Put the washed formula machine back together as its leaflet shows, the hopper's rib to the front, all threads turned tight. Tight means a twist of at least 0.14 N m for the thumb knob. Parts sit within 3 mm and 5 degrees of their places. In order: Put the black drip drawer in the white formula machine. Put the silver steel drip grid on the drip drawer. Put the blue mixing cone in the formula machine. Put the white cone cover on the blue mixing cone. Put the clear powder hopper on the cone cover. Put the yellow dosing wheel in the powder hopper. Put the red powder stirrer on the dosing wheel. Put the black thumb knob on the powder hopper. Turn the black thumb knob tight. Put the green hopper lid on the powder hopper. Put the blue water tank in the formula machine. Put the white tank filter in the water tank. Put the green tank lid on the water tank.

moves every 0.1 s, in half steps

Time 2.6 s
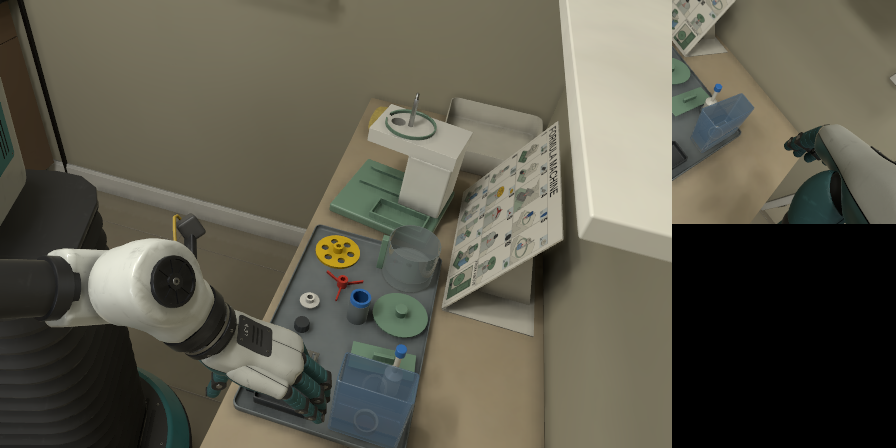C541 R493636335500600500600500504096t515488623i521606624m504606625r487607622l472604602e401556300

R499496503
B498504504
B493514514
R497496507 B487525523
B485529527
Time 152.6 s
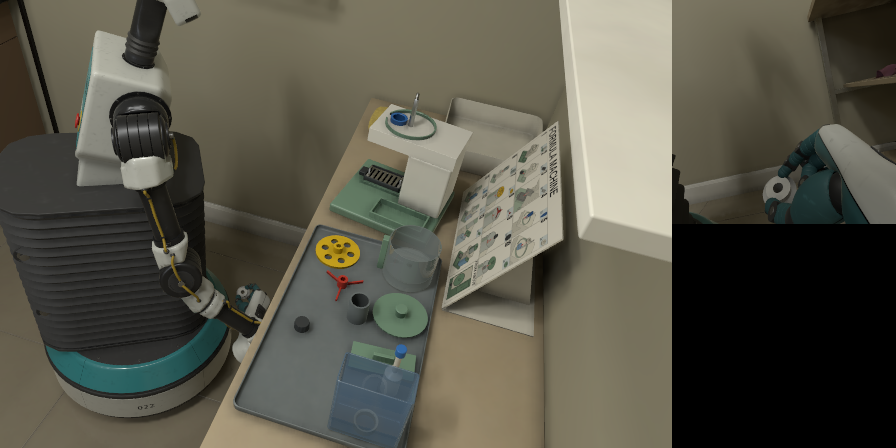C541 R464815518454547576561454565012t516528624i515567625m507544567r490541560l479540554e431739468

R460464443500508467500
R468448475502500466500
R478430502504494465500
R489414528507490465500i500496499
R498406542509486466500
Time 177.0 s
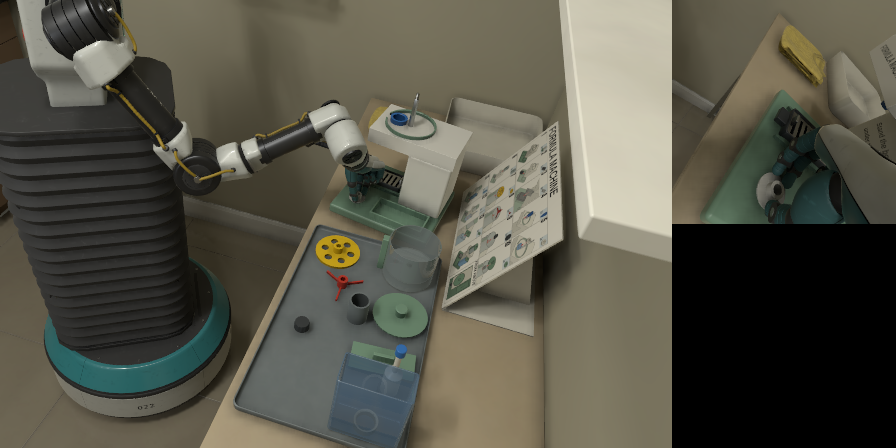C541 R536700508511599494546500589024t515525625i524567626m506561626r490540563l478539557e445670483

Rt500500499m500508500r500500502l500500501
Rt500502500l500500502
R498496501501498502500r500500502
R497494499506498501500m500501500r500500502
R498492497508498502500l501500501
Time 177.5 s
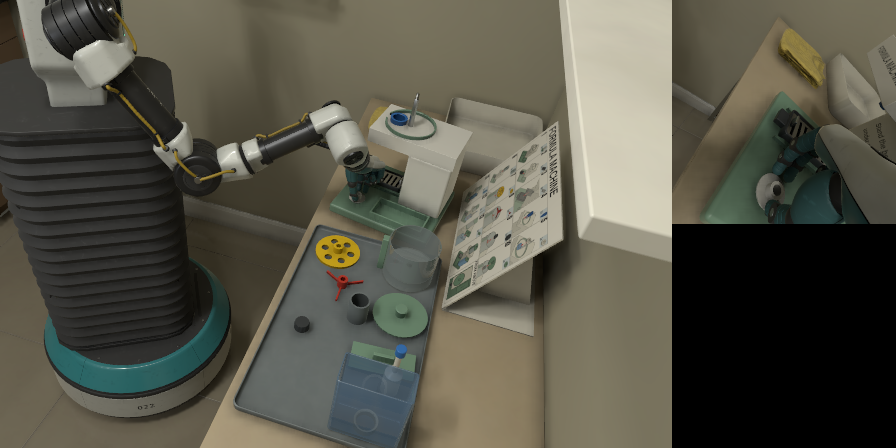C541 R536699508510599497545498589026t515527625i524567625m506567625r490540566l478539559e446670482

R498494497508500502500
hold
hold
R498496504t500502500i500499500m500499500
Rt501506498i499497499m500497499r500500499l500500499
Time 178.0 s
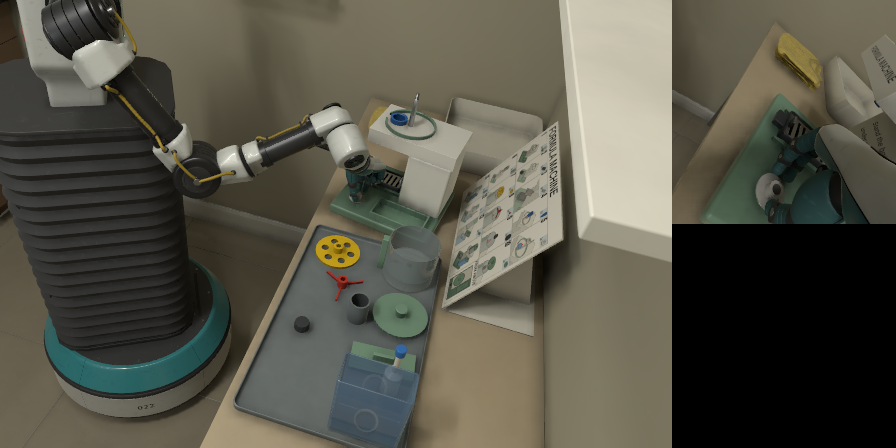C541 R536699508509600500545496589024t515528625i524566625m506567625r490540566l479539559e446670480

Rt500501500i500499500m500499500r499500500l500499500
R498498501t500504499i500498499m500498499r500500499l500500499
R498500501t500502500i500497500m500496500r500500501l500500501
Rt500503500i500496500
Rt500502501m500496501
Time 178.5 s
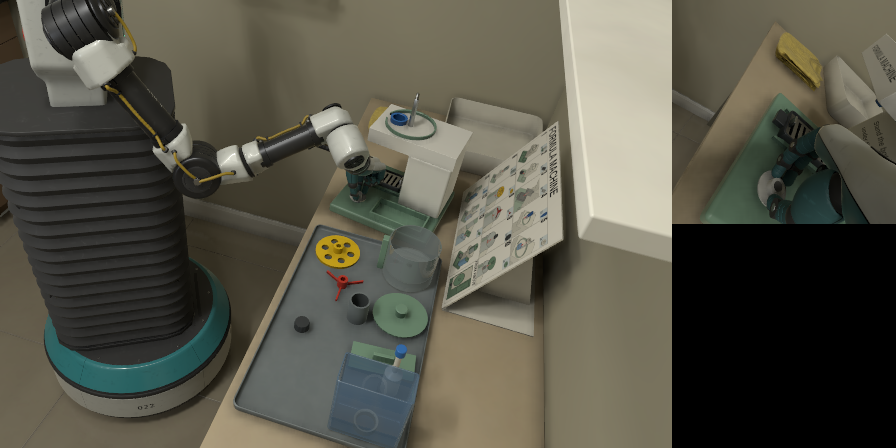C541 R536700508509600500545496589015t515532624i524562625m506562625r490540566l479539560e446670480

Rt500502500i500496500m500496500
Rt500499500i500501500m500495500
Rm500495500
Rt500504499i499499499m500499499r500500499l500500499
Rt500509498i499496499m500499498r500500497l500500497
Rt500507499i500497500m500500499l501500497
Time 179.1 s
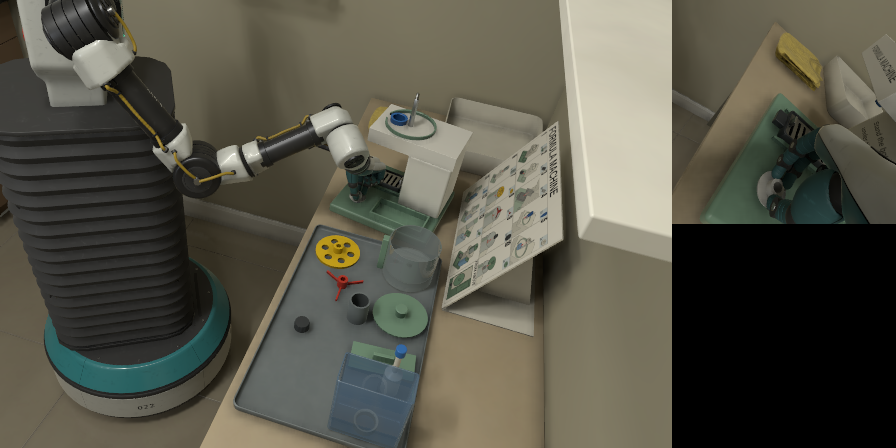C541 R536700508509600500545496589013t515533624i523561625m507559625r490540565l478539559e446670480

Rt500504499r500500497
Rr500500497l500501498
Ri499497499m500497499l500501498
Rt501504499r500501498
R497494499r500501498l500500499
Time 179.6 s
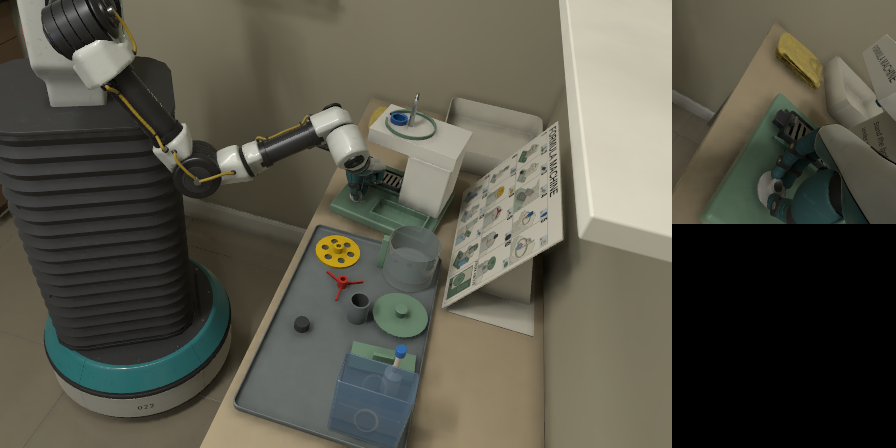C541 R536700508509600500545496589012t515533624i523561625m507559625r490541561l479540555e446670480

R496482498t501505499
R491468494r500501498l500501499
R479456478502500496500
R466452457507500493500
R453442444519498488500t500506498i500497499l500500499
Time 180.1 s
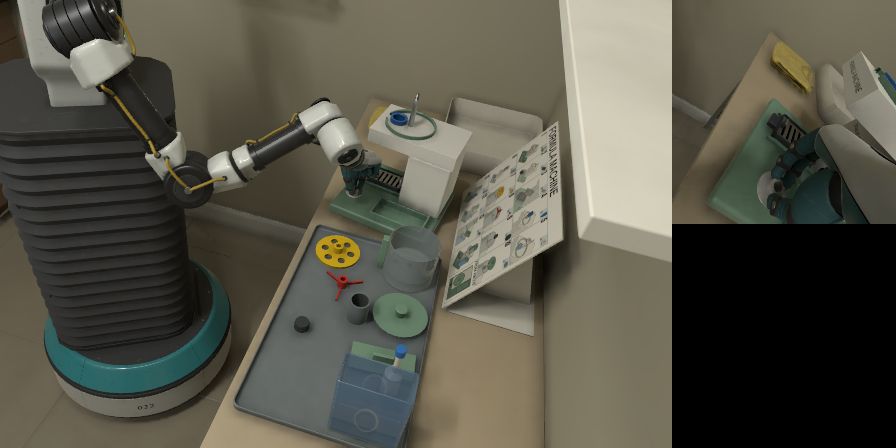C541 R531691502513599503545491589012t516533624i523561625m507559625r490542559l478541554e443671472

R449432445527498483500t500507498
R452424457531496481500r499501499
R461420475532496480500i499496499m499497499l501500499
R477416498529494479500r500501499
R492412517524492482500
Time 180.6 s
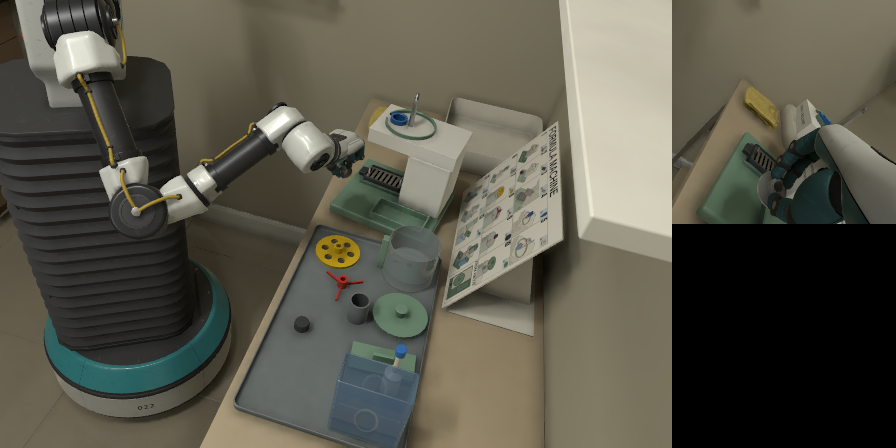C541 R522670495530591529537461584012t515533624i524561625m506559625r490543558l479541553e430661435

R512412538513486483500
R527416551500478486500
R539428558488474491500
R544438560477472498500
R546448559473474503500
